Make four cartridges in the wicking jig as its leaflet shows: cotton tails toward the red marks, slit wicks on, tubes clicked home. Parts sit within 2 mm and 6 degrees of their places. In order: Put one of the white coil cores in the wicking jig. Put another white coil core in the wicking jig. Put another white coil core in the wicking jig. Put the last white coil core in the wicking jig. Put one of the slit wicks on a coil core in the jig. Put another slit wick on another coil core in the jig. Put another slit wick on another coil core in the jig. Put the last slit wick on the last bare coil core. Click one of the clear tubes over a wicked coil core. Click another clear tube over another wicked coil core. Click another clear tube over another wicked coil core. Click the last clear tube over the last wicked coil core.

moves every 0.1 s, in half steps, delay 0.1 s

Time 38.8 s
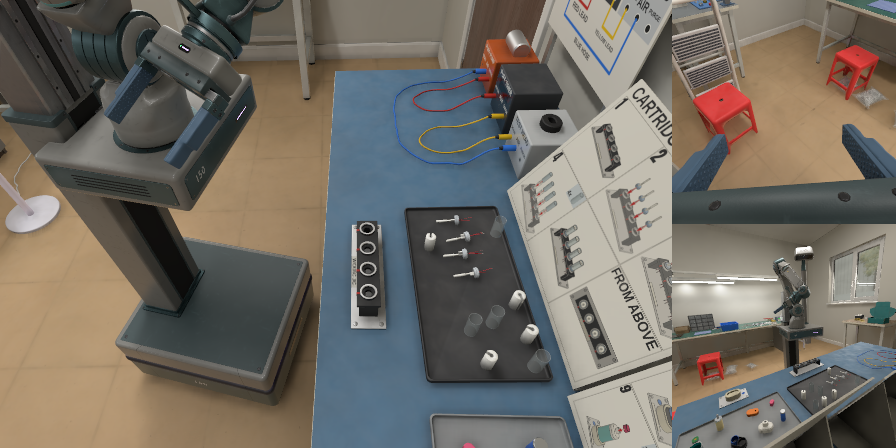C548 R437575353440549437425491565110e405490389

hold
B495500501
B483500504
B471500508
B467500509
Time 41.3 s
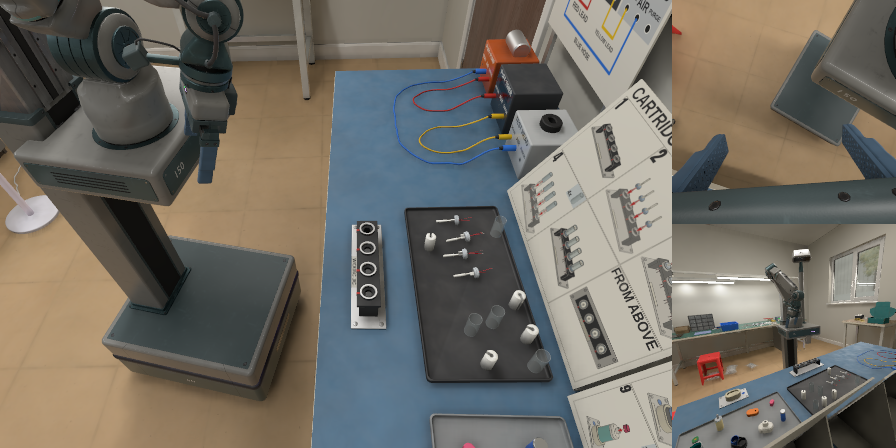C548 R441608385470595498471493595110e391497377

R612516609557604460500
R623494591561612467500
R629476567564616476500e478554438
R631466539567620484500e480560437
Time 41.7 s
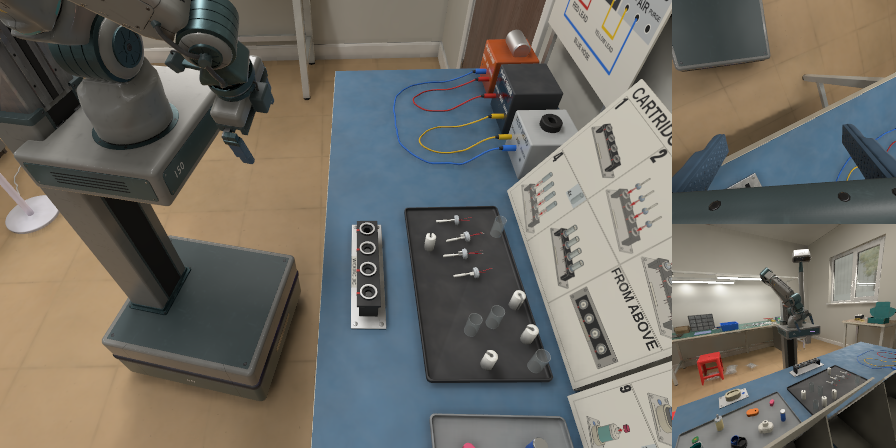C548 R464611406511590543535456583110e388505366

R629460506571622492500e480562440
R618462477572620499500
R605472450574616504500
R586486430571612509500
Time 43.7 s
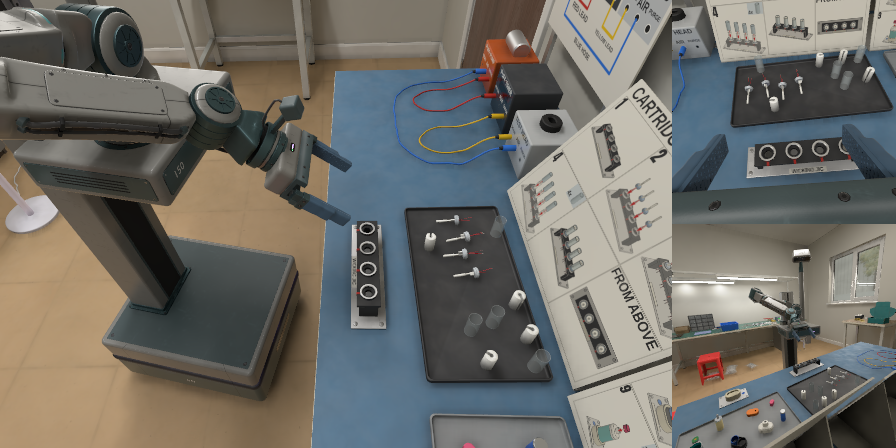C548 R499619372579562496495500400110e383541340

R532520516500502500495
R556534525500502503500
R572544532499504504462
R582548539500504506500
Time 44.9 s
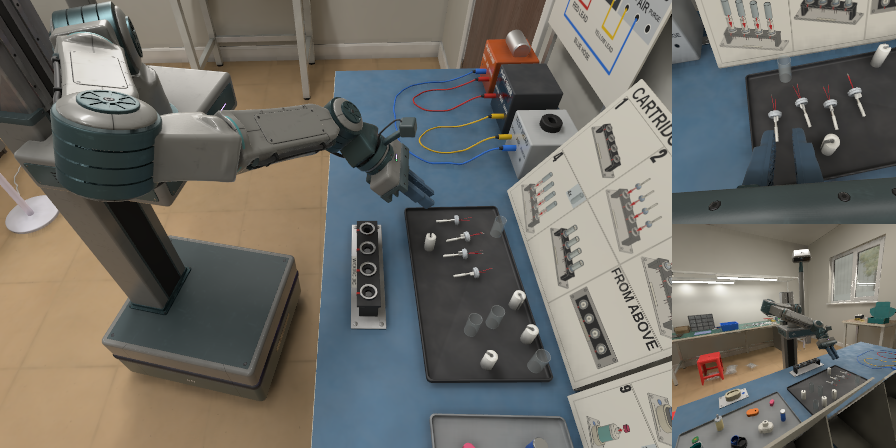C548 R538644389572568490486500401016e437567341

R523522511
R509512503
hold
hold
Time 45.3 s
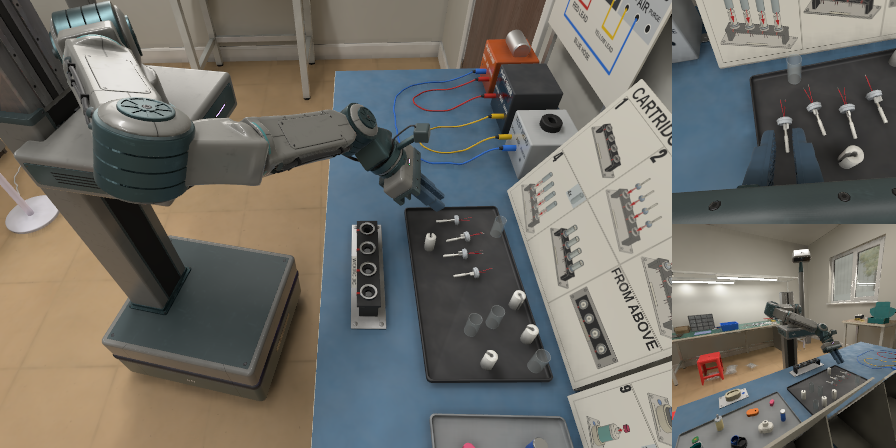C548 R544649392572569489486500401016e444571344

hold
R510516498500498500500
R518536498500496500500
R521550495
R518550495500498500500
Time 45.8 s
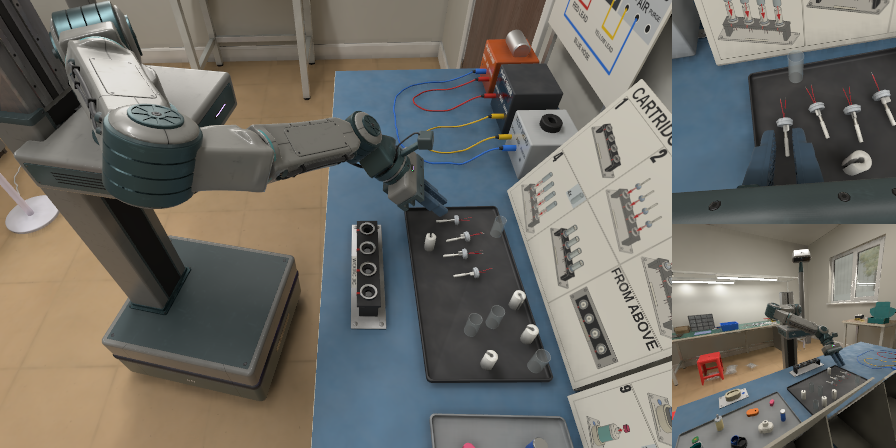C548 R547654392572569491487500401016e445574344

R510538498
R504524501
hold
hold
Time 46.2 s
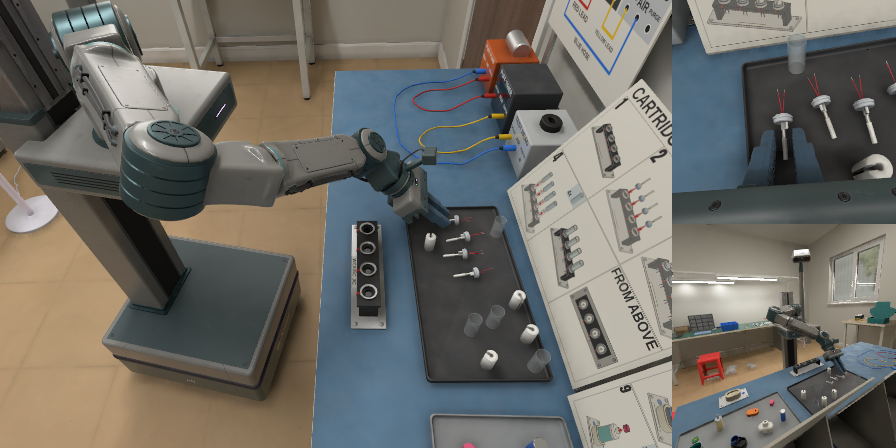C548 R548661391572569491488500401016e447580345

hold
R499500499500500500484
hold
hold
hold
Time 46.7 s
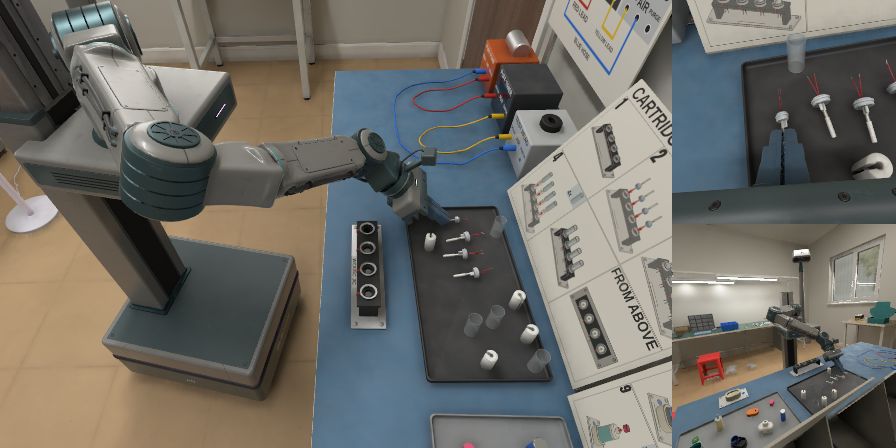C548 R548661391572569491488500401001e447580345

hold
hold
R500484500e496492496
R499470499497496500500e493478496
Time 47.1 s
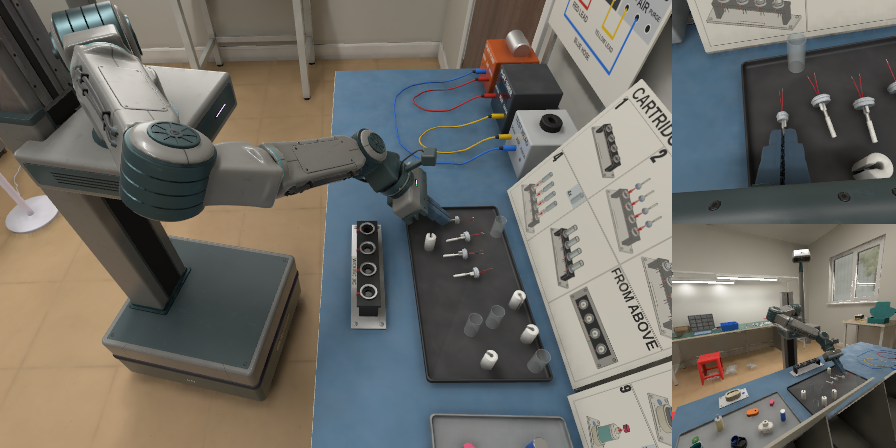C548 R548661391572569491488500401001e447580345

R491456497486480500500
R486452498472462501500
R480456495460450501500
R476468494455444498500
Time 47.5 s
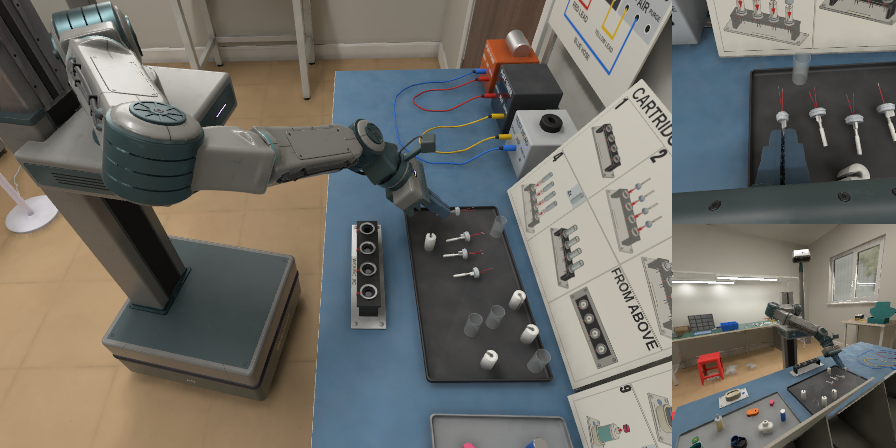C548 R547653391573568494501490401001e445570345

R474476492453440497500
R474480492453440497500
R476482494452440496500
R476484494452440493500
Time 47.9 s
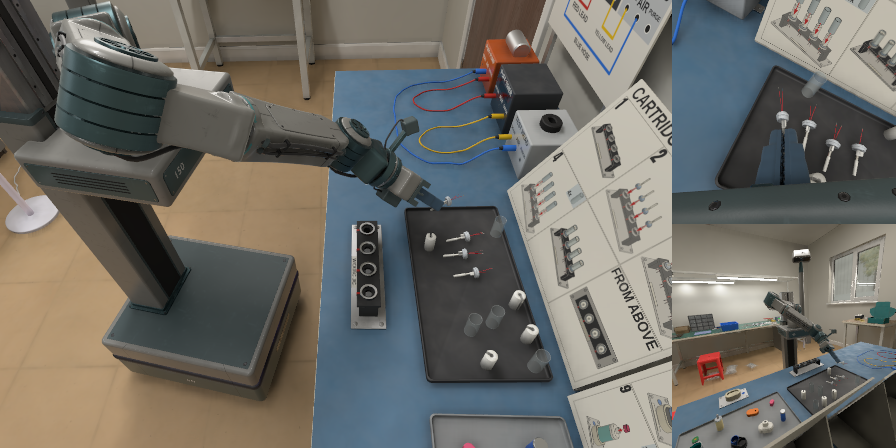C548 R542648389575566503539459418001e442554346

R476486494452440493500
R476488494453442491500
R477488495453442489500
R476488494452442487500
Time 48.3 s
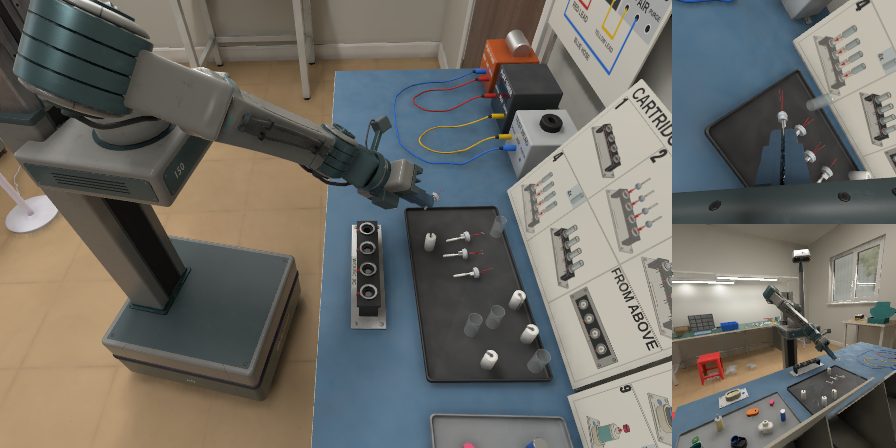C548 R537645388575565512563435459001e438545348

R476488494453442486500
R477488495453442486500
R477490492453442483500
R477490492453442480500
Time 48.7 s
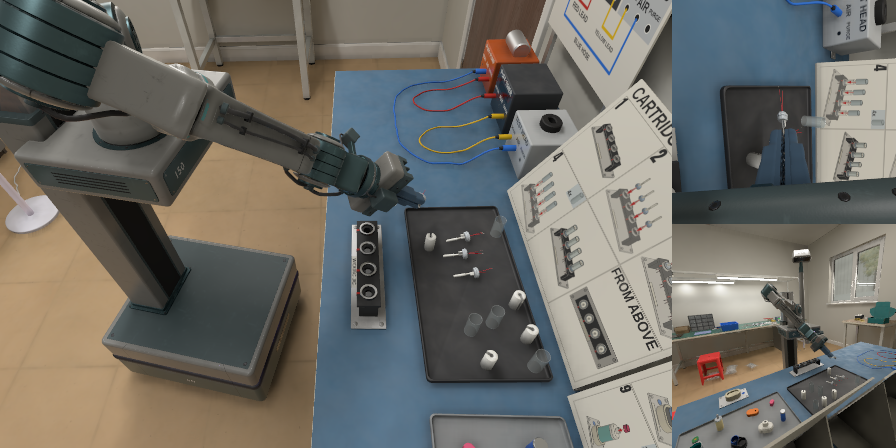C548 R532642387574564521563423510001e433542346

R476490494454444479500
R476488494454444479500
R474488495456444477500
R474488492454444476500
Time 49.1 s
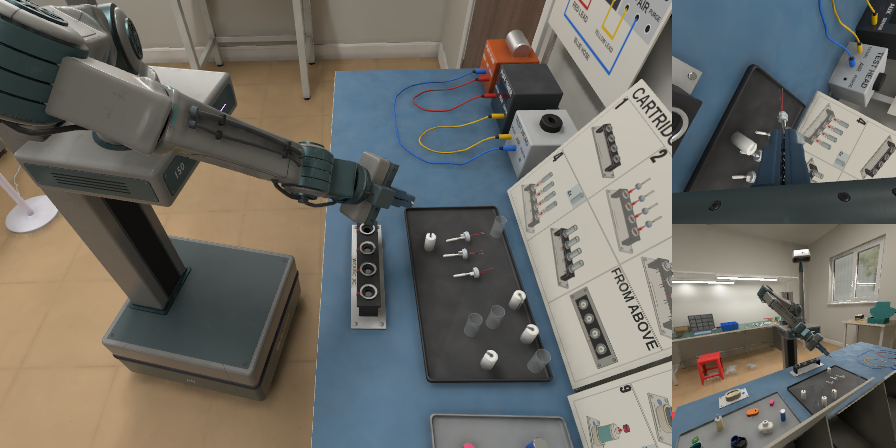C548 R527640385572562531538427557001e424544342

R473490491455444474500
R471490492457444473500
R470490491458444471500
R469488490458444469500
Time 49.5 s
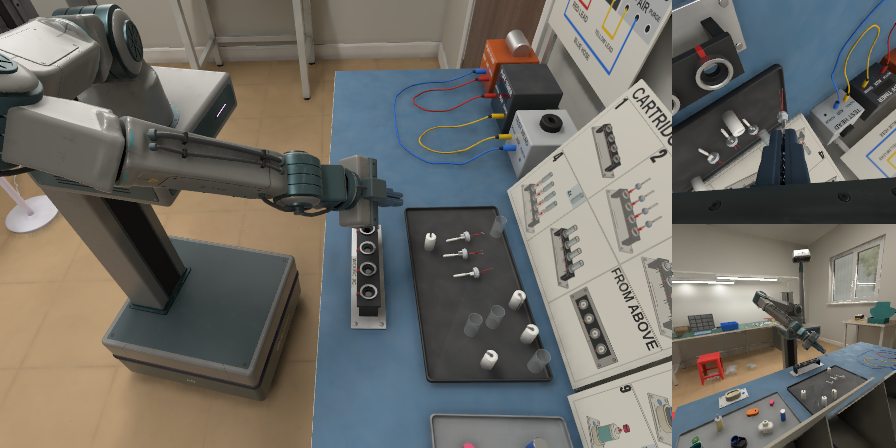C548 R521638384569560540497447585001e412554336

R466488490458444466500
R464490488459446467500
R464492488464450468500
R466494490469458471500
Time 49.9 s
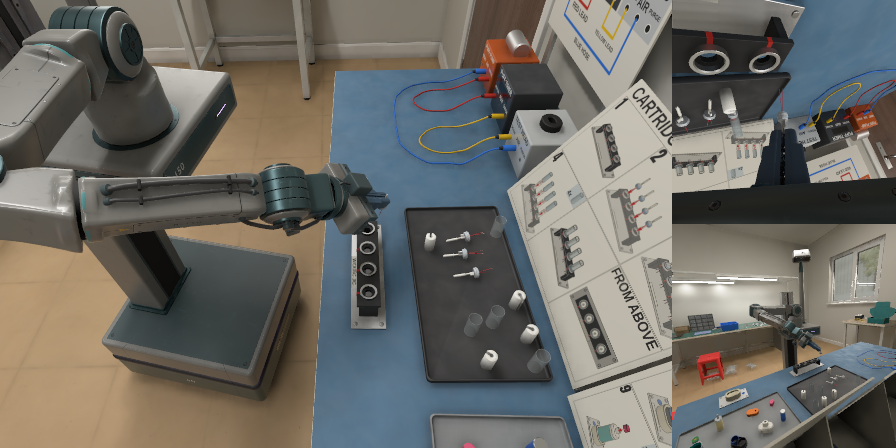C548 R514636382565558549453479586001e395575331

R470500491480472481500
R479506494
R490508499499496499500
hold
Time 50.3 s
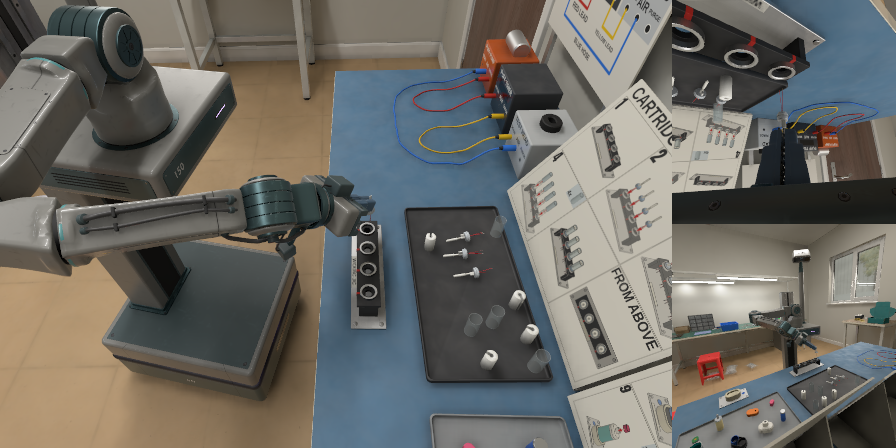C548 R508636380562557554434500575001e387586331

hold
hold
R499510499
R497520497
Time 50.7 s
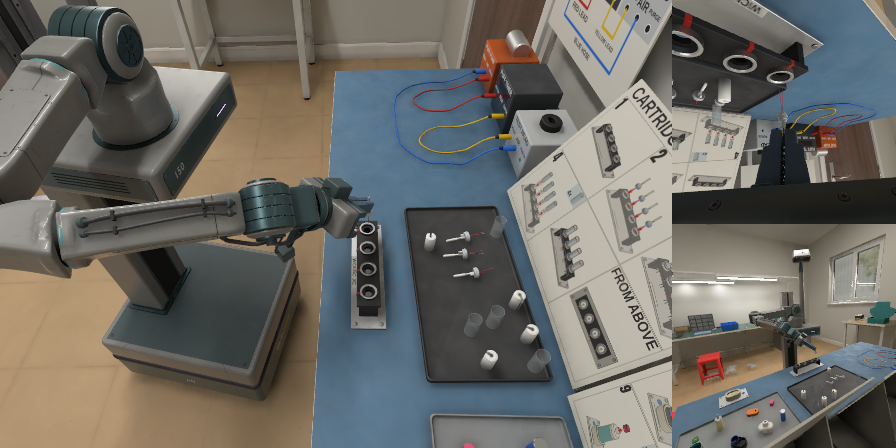C548 R508636380562557554434500575001e387587332

R497528497
R499530499
R500530500
R501526501
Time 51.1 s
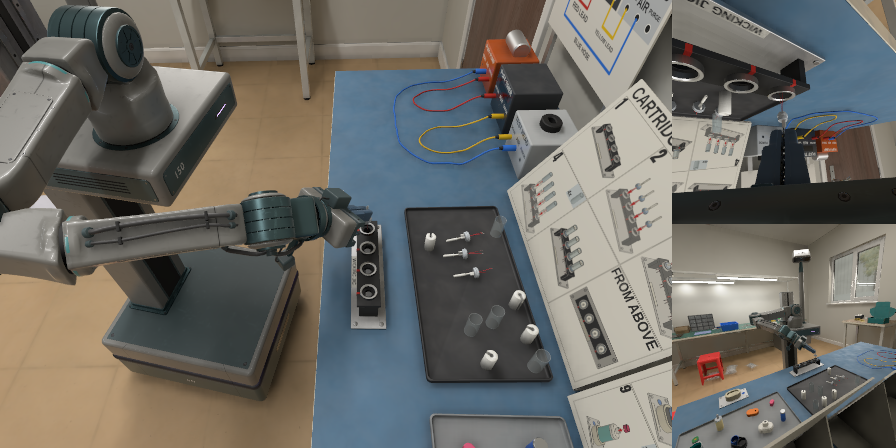C548 R507642380561557554434499575001e386590332

R500520500
R500514500
R500510500
R500508500
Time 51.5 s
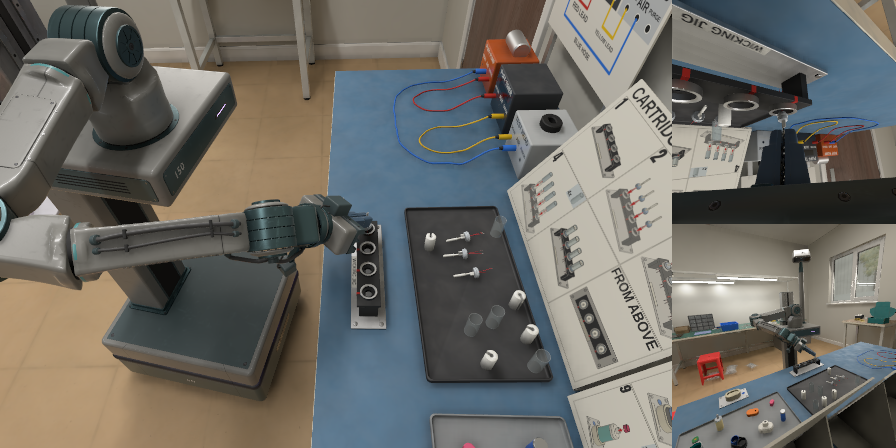C548 R507646380561557554434500575001e387592332

R500508500
R500506500
hold
hold
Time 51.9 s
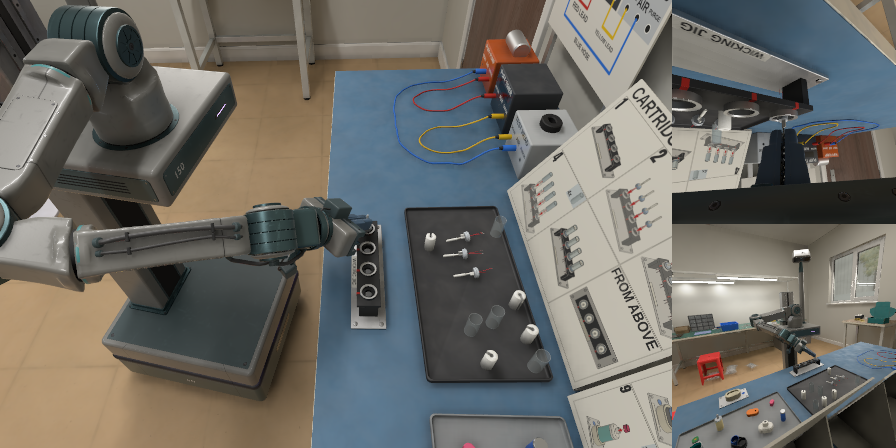C548 R507647380562557554434500575001e387593332

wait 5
R500502500500500500512
hold
hold
hold
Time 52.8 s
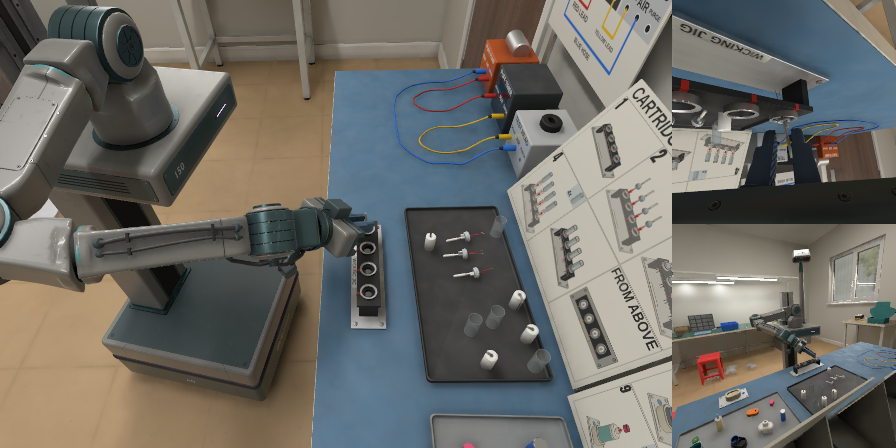C548 R507648380561557554434500575013e387593332

R500490503
R500476503
R506464503502504504500
R516458501507512510500
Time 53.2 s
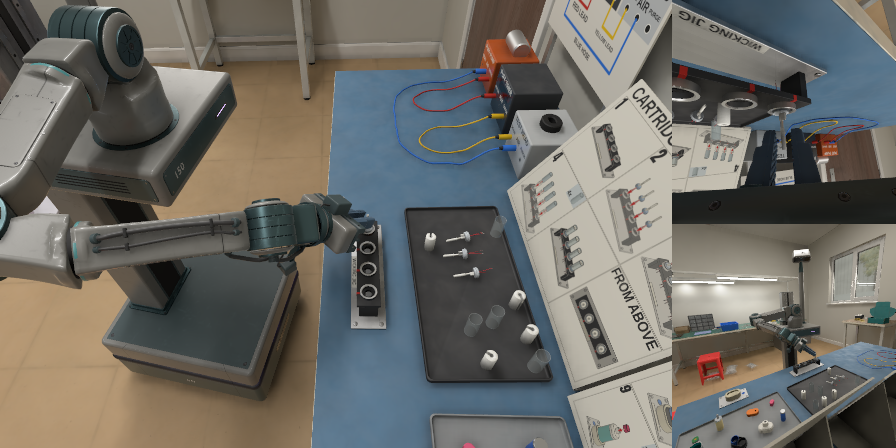C548 R507644380562557554434499575013e387592332

R527464501518524519500e528442494
R534482502529538530500
R537500502536550537500
R535506500538554539500
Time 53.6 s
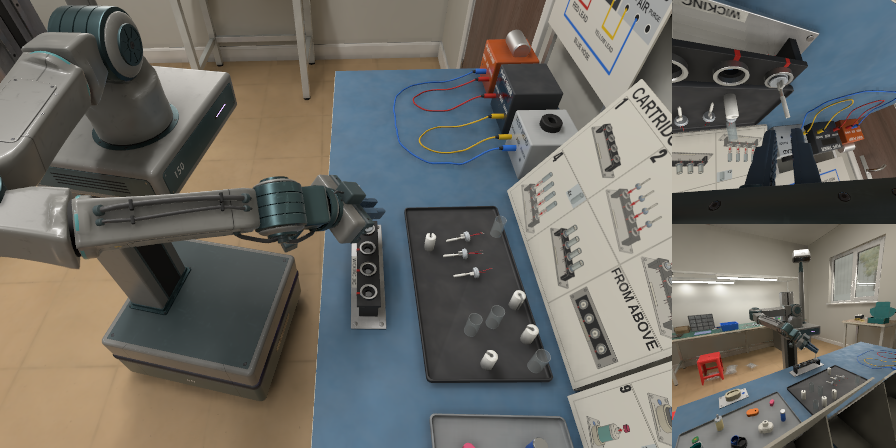C548 R513639380563560550453478585013e393580331

R531506499539554537500
R530506498541556536500
R528506499539556534500
R527506501539556534500
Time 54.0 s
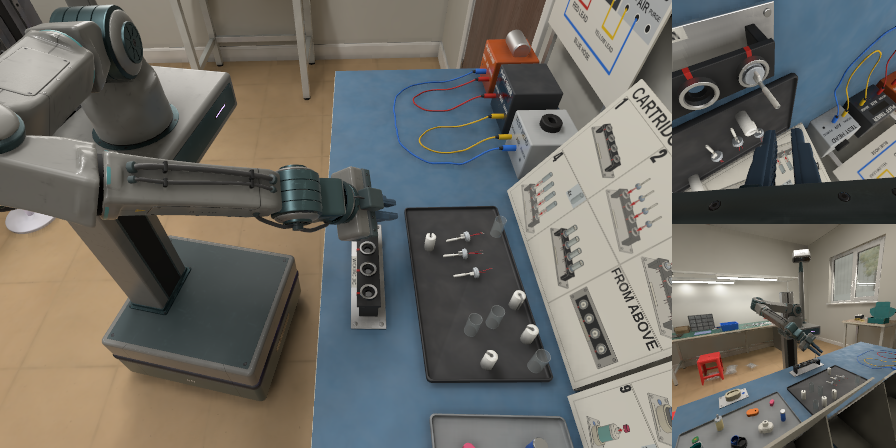C548 R519640380564563543491450586013e406561333

R527506501539556531500
R525506499540558530500
R523506499540558530500
R523506499540558530500
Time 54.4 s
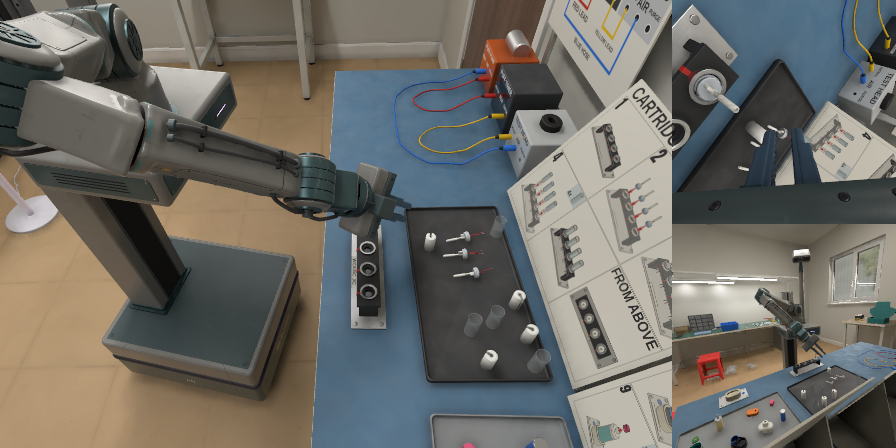C548 R525642379565568534541430559013e420547339

R523508499540560527500
R523508499540560524500
R523506499540560524503
R523506499540560524500
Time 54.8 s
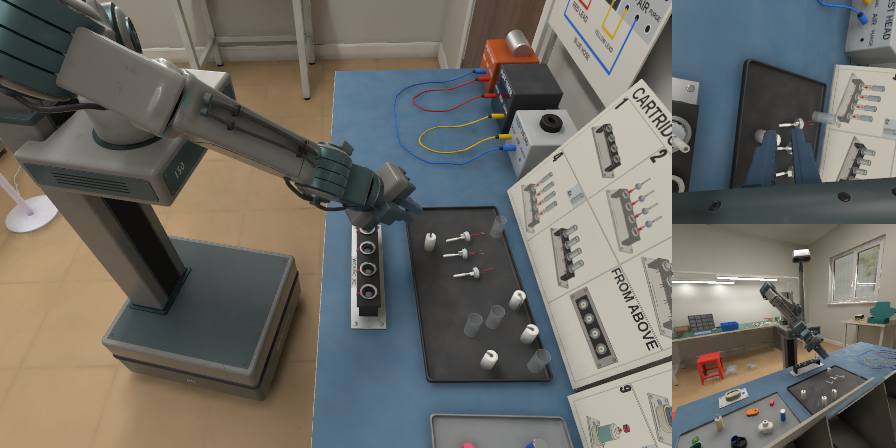C548 R529643379565571526571431514016e430539346

R524506501540560522500
R521508501539562520500
R523508499539562520500
R524508501540562519500
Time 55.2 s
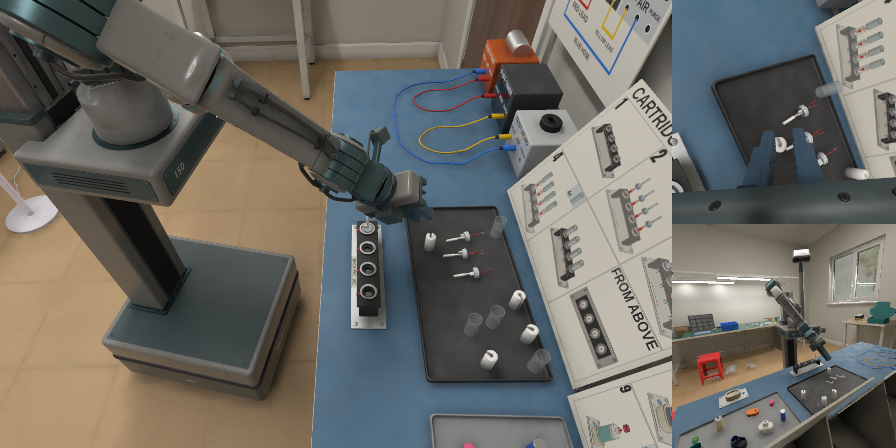C548 R534644379563575519575446463016e438535353

R524508501539562517500
R525508499539564517500
R527508501539564514500
R528510502539564514500
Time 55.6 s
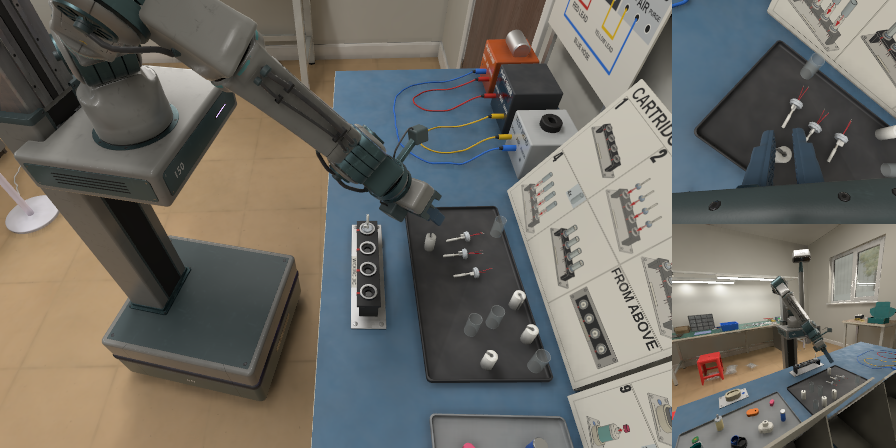C548 R539646379561579512553471421016e447533359

R528512499536560512500
R531510502531556510500
R524512501524542509500
R521512501514524505500
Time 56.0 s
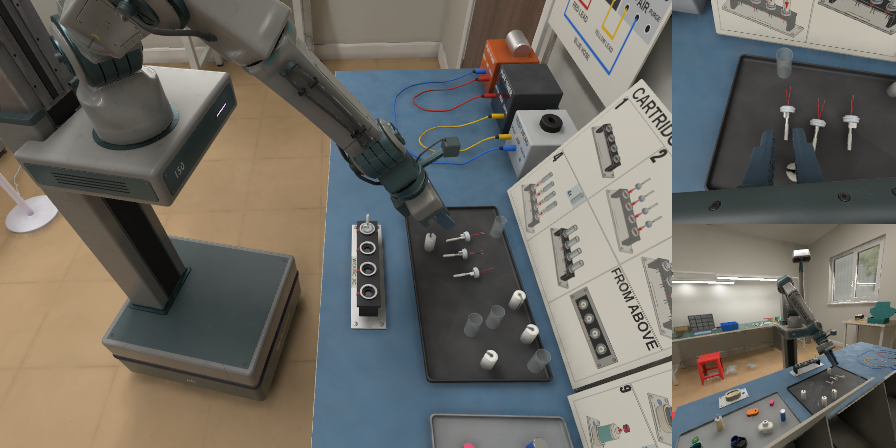C548 R545648379558581506517496401016e454533366

R513510501504510501500
R506506500500504500500
hold
hold
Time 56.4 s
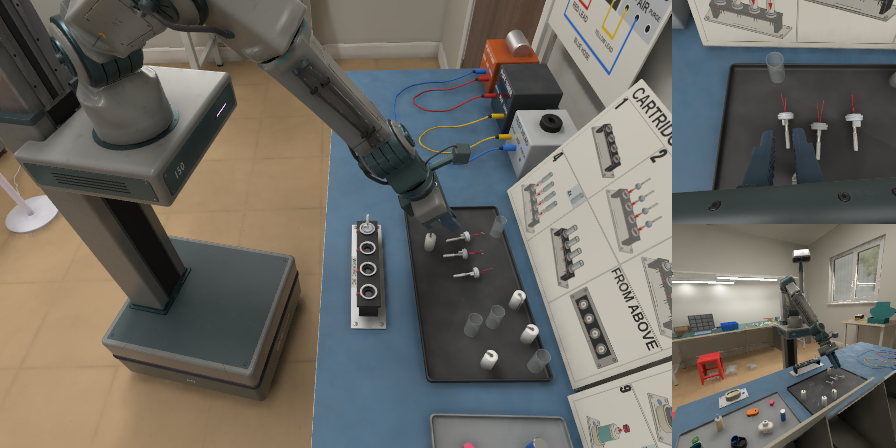C548 R548650379557582505509500400016e458534369

hold
R507518498
R513536498
R514550497e521548487
R511548497e518546487
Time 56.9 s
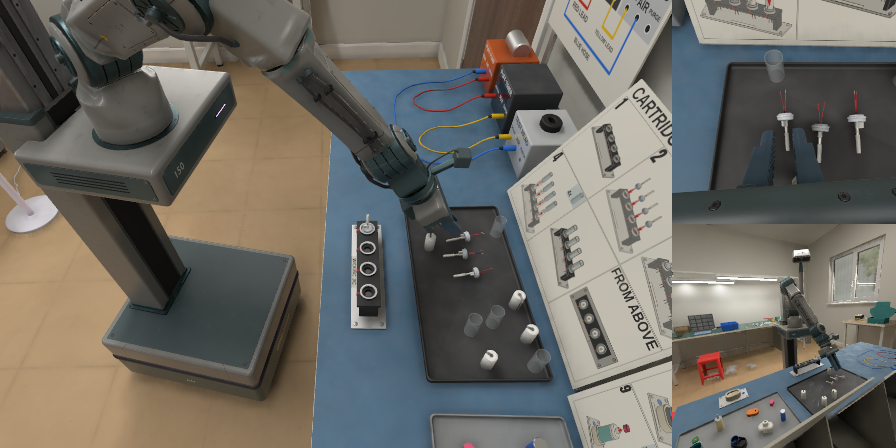C548 R549654379557582505509500400016e460537369

R507536498e511536488
R503522500e504524490
R500508500e500510494
Re500504497
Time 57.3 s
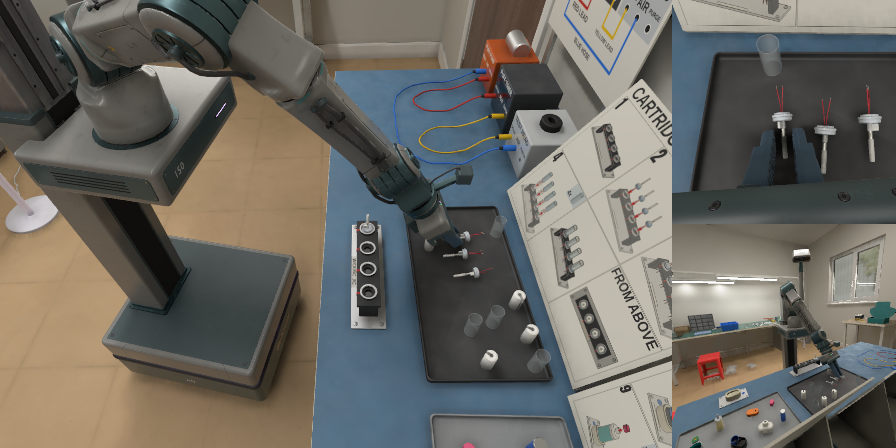C548 R551661379557582505509500400016e462544366

hold
R499502499500500500484
hold
hold
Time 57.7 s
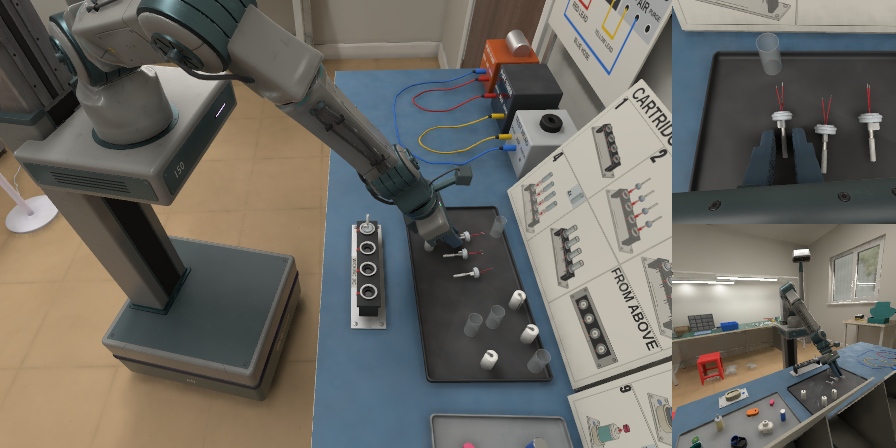C548 R551661379557582505509500400016e462545366

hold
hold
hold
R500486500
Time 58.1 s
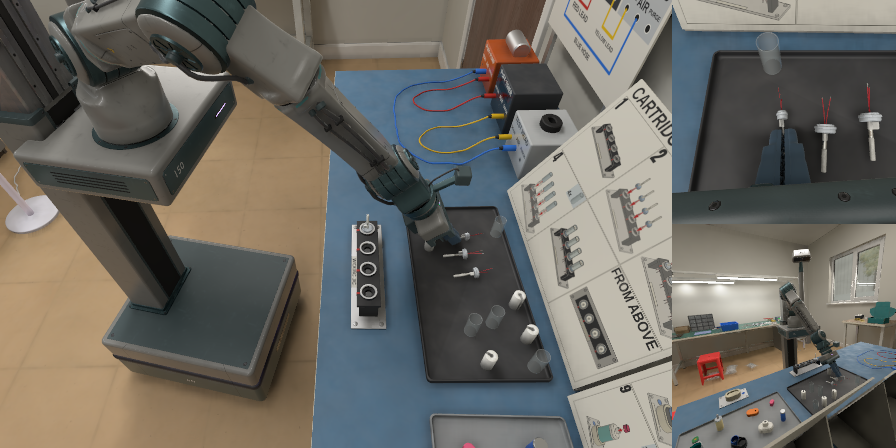C548 R550661379558582505509500400001e462545366

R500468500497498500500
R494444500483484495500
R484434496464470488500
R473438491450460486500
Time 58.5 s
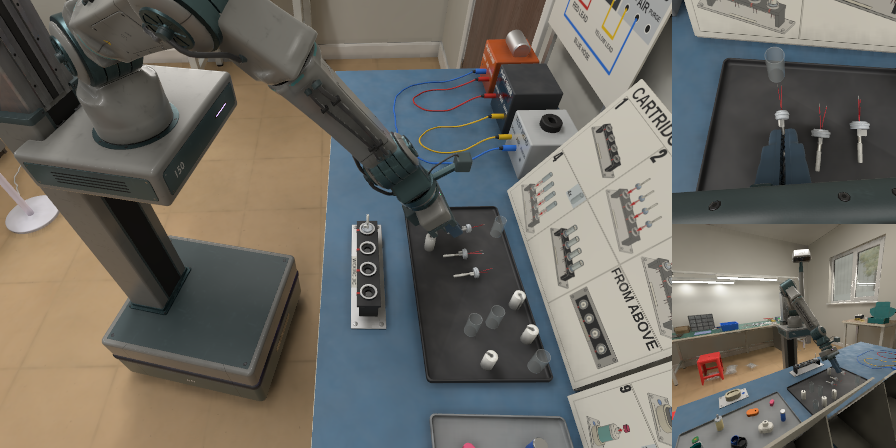C548 R550654378559581503516492402002e461539368

R467450491442454486500e466460495
R464464494437454488500e478462509
R463472493435456491500e489464520
R463478493433460495500
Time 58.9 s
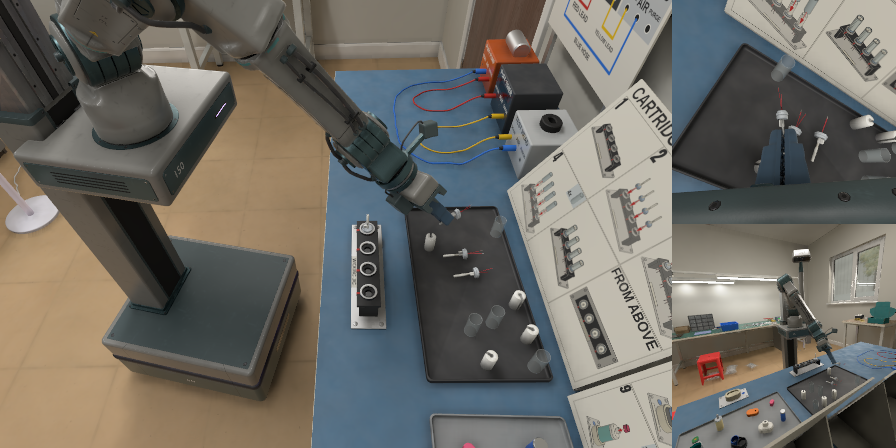C548 R543644377567573491542452423001e454531367

R464480491431462498500
R462486491429464502500
R460488490429466508500
R460488490430470510500
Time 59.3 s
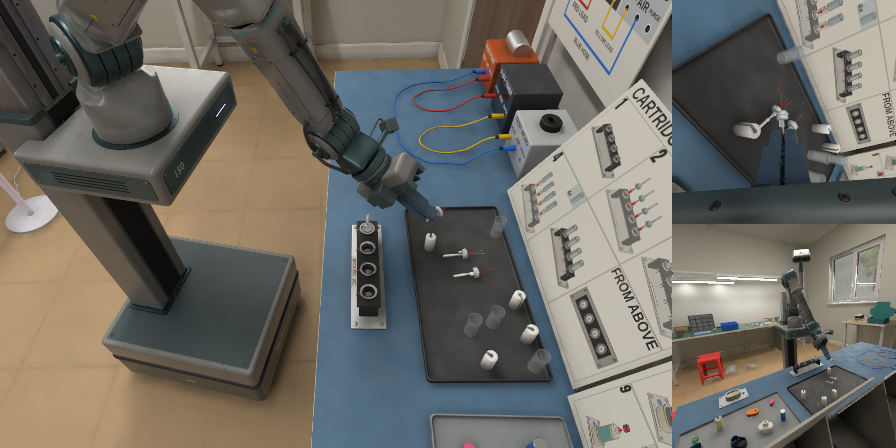C548 R536641375572566478556426462001e455524375

R461488488427472513500
R459490488428474518500
R457492487428476520500
R456492488427478525500
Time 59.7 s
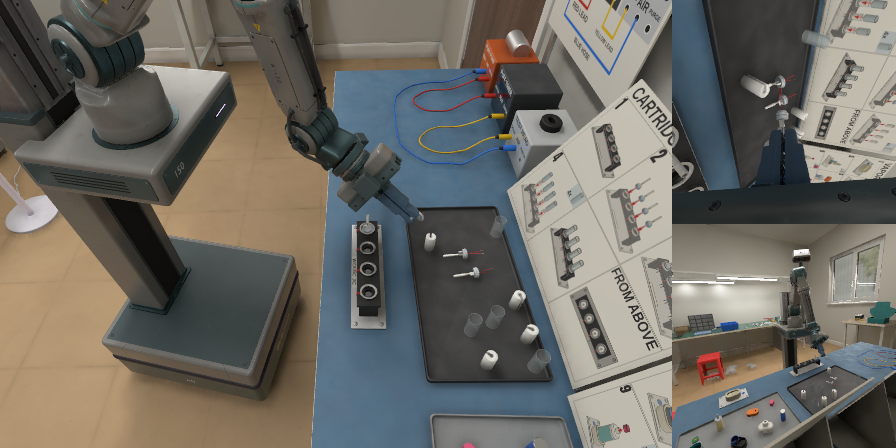C548 R527638373573557461567428520001e461519389

R456492488429480529500
R453492489430484533500
R447492489432486534500
R446496490437488534500
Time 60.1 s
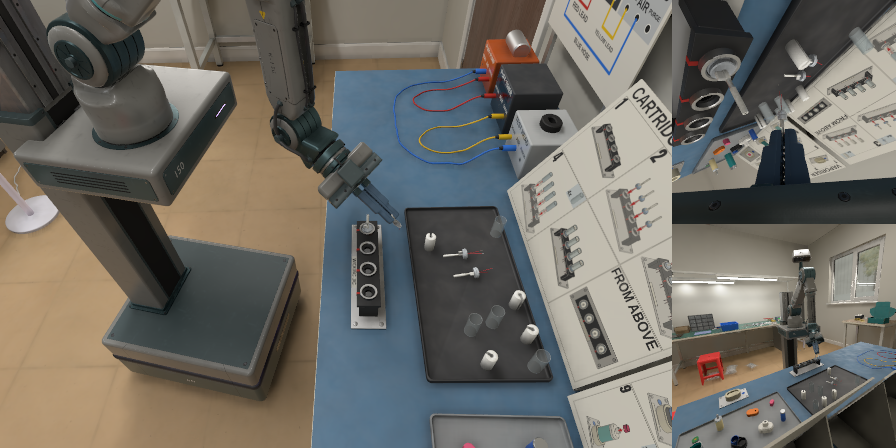C548 R519636371569549447572458556001e468520403

R449500490446492531500
R459506491465496522500
R472512495483498512500
hold
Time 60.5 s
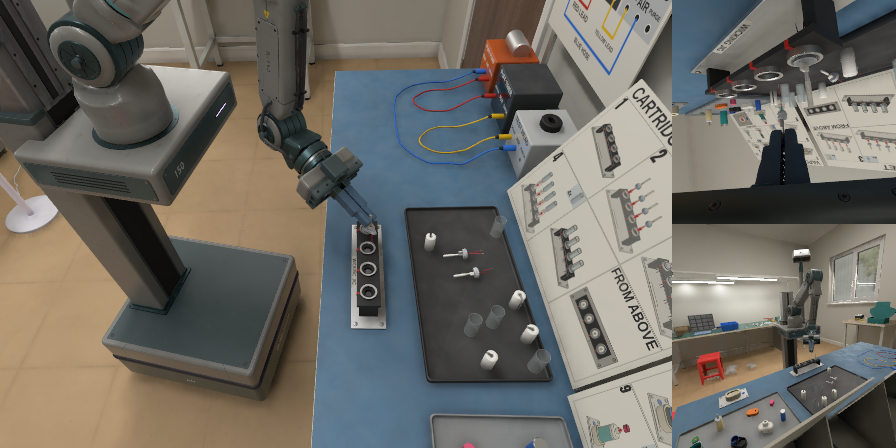C548 R508636369564541435571499570001e473523413

R496504499
R500500500500502500500
hold
hold
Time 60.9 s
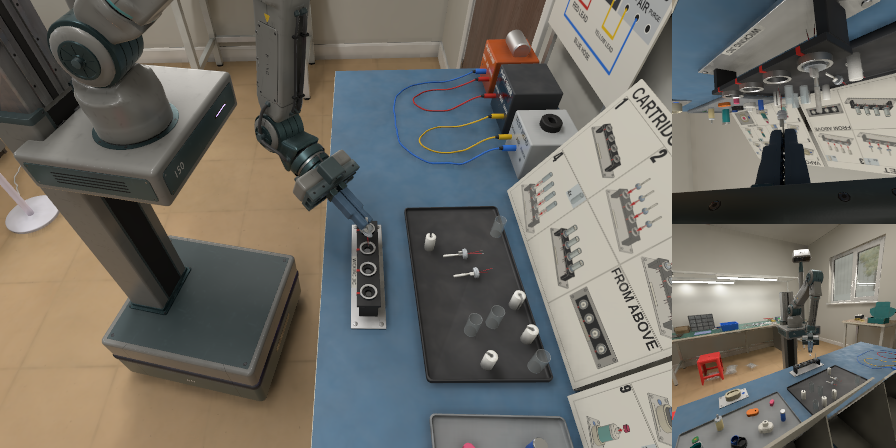C548 R507637369564541434572500570001e474525413

R500500497
R500502494
R500504494
R500508497
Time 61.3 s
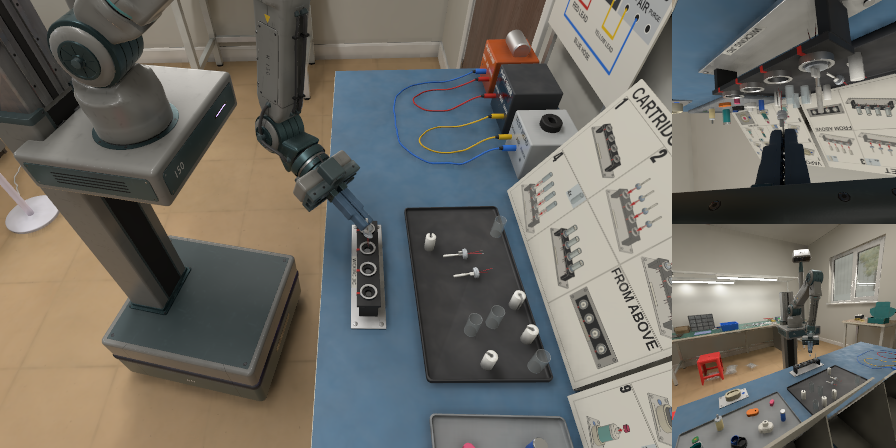C548 R507637368563541434572500570001e474525413

R500516497
R500526500
R500528500
R500526500
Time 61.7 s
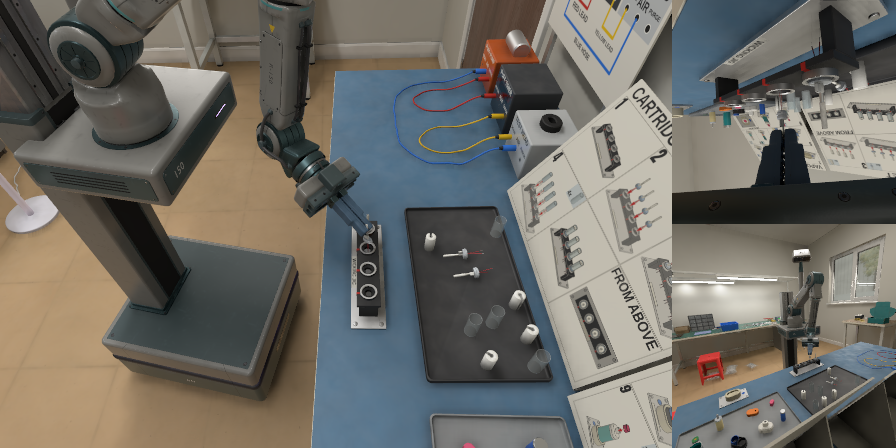C548 R507641368563541434572500570001e476528413

R500520500
R500516500
R500510500
R500508500
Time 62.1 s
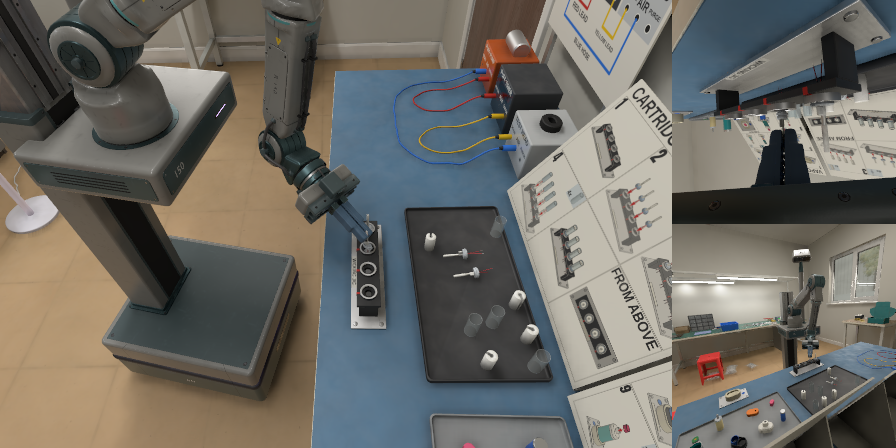C548 R507645368563541434572500570001e479533412

R500506500
R500506500
hold
hold
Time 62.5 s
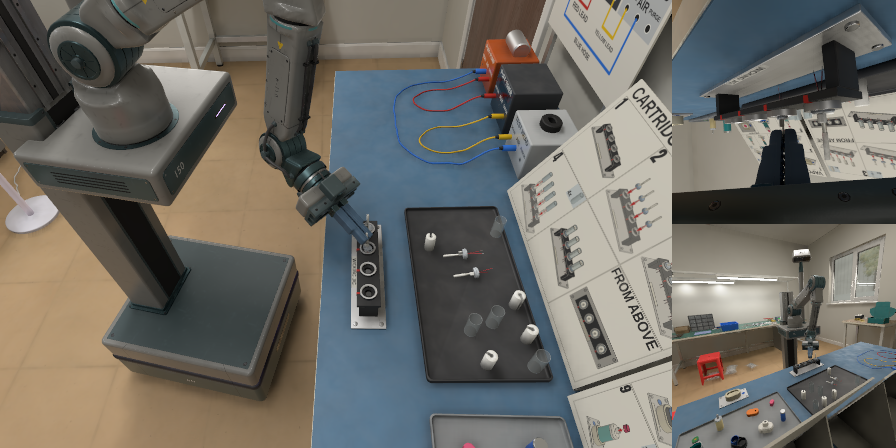C548 R507646368564541434572500570001e480534412

hold
R500500500500500500512
hold
hold
hold
